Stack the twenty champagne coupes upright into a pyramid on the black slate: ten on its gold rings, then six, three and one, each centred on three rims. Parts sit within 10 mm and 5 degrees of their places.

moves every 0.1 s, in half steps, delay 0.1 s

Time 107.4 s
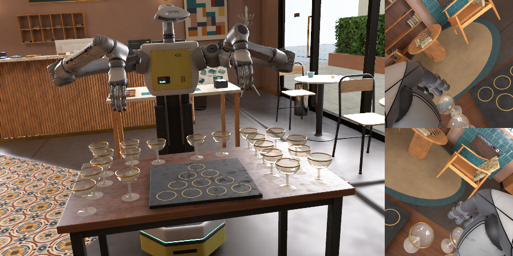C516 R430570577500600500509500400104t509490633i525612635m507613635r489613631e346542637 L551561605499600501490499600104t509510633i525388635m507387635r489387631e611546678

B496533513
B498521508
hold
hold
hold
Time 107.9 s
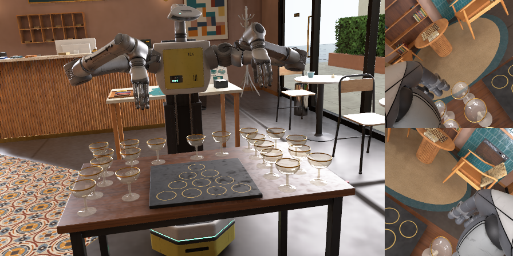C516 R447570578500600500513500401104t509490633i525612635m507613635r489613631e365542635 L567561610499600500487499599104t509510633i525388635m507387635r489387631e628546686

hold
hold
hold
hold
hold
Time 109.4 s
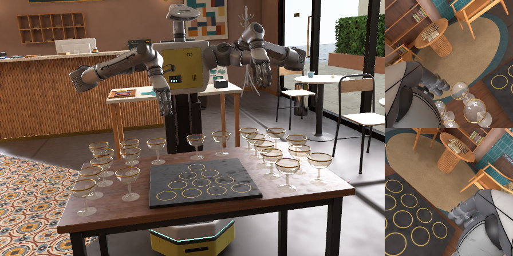C516 R468583598500600500531500405104t509490633i525612635m507613635r489613631e373549630 L566561610500600501487499599104t509510633i525388635m507387635r489387631e628546686

R572544569500472500500
R572544569500472500500
R574544570501472498500
R574544570502472499500
R572544569500472500500e563544488
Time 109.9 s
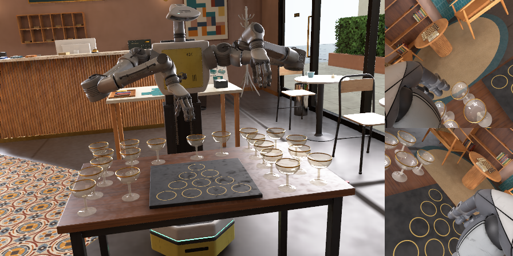C516 R487595616500600500553500415104t509490633i525612635m507613635r489613631e387559625 L566561610500600501487499599104t509510633i525388635m507387635r489387631e628546686

R574544570500472500500e565548491
R573544567501472498500
R573544567501472498500
R570544569501476498500
R572544569501478498500
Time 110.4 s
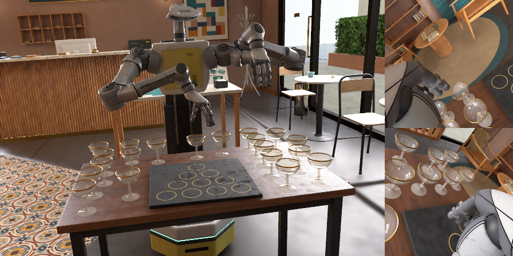C516 R507607633500600500573500431104t509490633i525612635m507613635r489613631e405569623 L567561610500600501487499599104t509510633i525388635m507387635r489387631e628546686

R571542567500480500500e573540505
R566540563500482500500e572538511
R556534554501486498500e559532512
R544526545501490498500e547524511
R529518531501494498500
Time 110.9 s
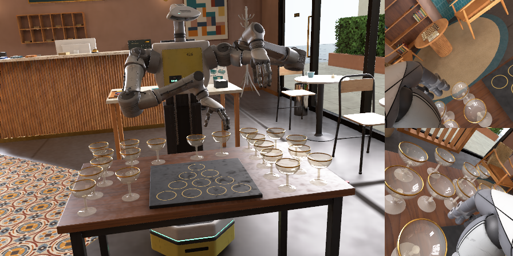C516 R524618649499600500583501444104t509490633i525612635m507613635r489613631e424578624 L567561610500600501487499599104t509510633i525388635m507387635r489387631e628546686

R516510519501496498500
R506504508
hold
hold
hold
hold
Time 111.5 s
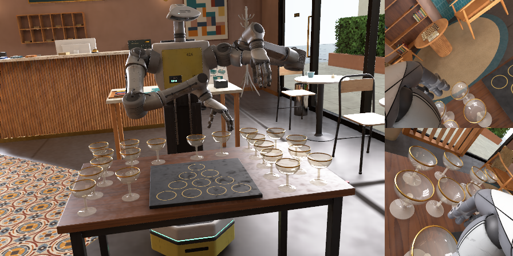C516 R527620652500600500584500446104t509490633i525612635m507613635r489613631e429581626 L567561610500600501487499599104t509510633i525388635m507387635r489387631e628546686

hold
R497496503
hold
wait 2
R499512502
R500524500
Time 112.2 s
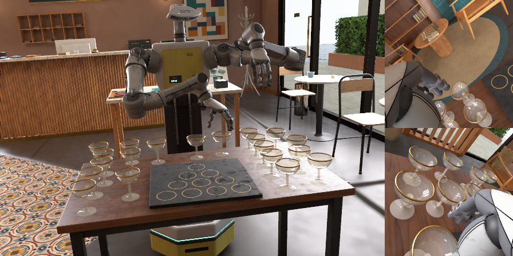C516 R527620653500600500584500446104t509490633i525612635m507613635r489613631e429581626 L567561610500600501487499599104t509510633i525388635m507387635r489387631e628546686

R499536502
R499540502
R498536501
R498524501e493518511
R498512501
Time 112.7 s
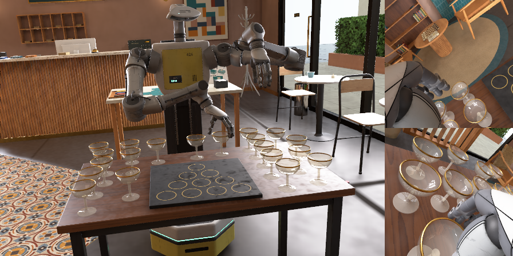C516 R528629653500600500584500446104t509490633i525612635m507613635r489613631e427584628 L567561610500600501487499599104t509510633i525388635m507387635r489387631e628546686

hold
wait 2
Rt500503501i500497501m500497500r500497500
Rt501507501i500493501m500493500r500493500
Rt502510500i500490500m500490500r500490500
Rt502510500i500490500m500489500r500489500
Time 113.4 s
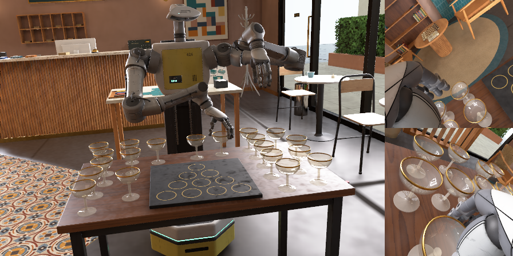C516 R528630653500600500584500446096t510495634i525607636m506608635r489608631e427586629 L567561610500600501487499599104t509510633i525388635m507387635r489387631e628546686

Rt500503500i499500500m500499500r500496500
Rt500515501i500494501m500496500r500497500
Rt501530500i499485501m500492500
Rt502540496i499477500m500487499
Rt501537496
Rt502538495i498477500m500485499r500497500
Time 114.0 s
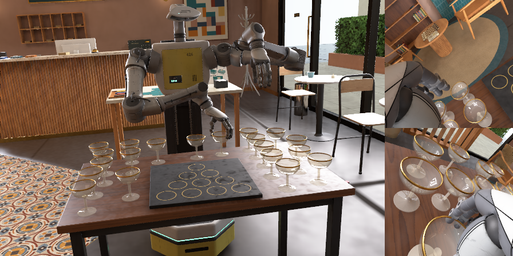C516 R528630653500600500584500446080t511506635i525601636m507602635r489600631e427586629 L567561610500600501487499599104t509510633i525388635m507387635r489387631e628546686

Rt502538495i498476500
Rt502538495
R498494501t501538495r500494500 L500500500
R498488501t501538495 L504506495
R498476499t501538495 L512516487500502500500
R498462499t501538495 L520526479500504500500
R493452486498502499500t501538495i498477500 L532538467500506500500
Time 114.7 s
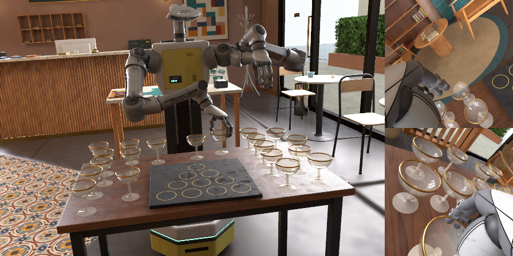C516 R527627652500600500584500446080t511505635i525600636m507602635r488598631e427585628 L569564608500600501488499599104t509510633i525388635m507387635r489387631e628547687

R487450463500508500500t501537495e488472484 L541550455498510499500
R479460438500514500500t501537495e475474487 L546558446498512499500
R476474421500518500500t501537495i498478500e465478491 L551564443498514499500
R473486410500522500500t501536496m500486499e463480492 L553566442498516499500
R471490409500524500500t501534496i498480500m500487499e464486494 L555566442498516499500
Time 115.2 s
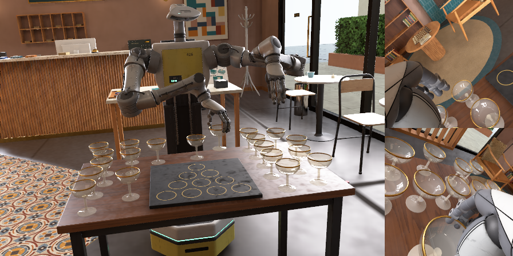C516 R524618638500600500578500437080t511505634i525600636m507601635r488597631e423578624 L581578595499600501498499600104t509510633i525388635m507387635r489387631e628554690

R471490409498526499500t500532497i498481500r501496500e470486496 L556566440498516499500
R471490409498528499500t500531497m500488499e474486497 L554566440498518499500
R471490409498528499500t500530497i498483500e480486497 L553566442496518499500
R473490410498526499500t500529498m500489500e485488496 L553566442496518499500
R473490410498524499500t500528498i498485500e486486496 L554566440498516499500
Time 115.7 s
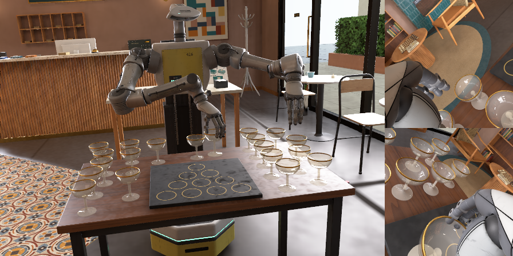C516 R517616614500600500561500420080t511504634i525600636m507601635r489597631e415574623 L596596579499600501514499599104t509510633i525388635m507387635r489387631e625561688

R471488409500522500500t500526499i498486501m500491500r500497500e489484495 L554564440498516499500
R472488412500520500500t499524499i498487501e491484495 L551564441497514497500
R474490418498514499500t499523499e493488496 L550562445497512497500
R478500436498508499500t499525499 L545552450498510499500
R486518461498504499500t500527498i499485500r501497500 L536544460498508499500
